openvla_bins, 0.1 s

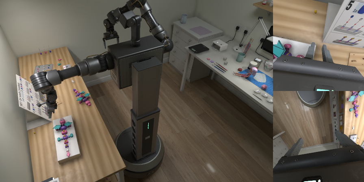R -220 -401 1735, 0 73 68, -89 31 -33, 110. L -683 192 1551, -30 78 54, -39 -62 68, 25. Base. Camera 1299, 0 -73 -68

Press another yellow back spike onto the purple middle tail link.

128 128 128 128 128 128 255 115 141 123 127 142 146 59 128 128 128
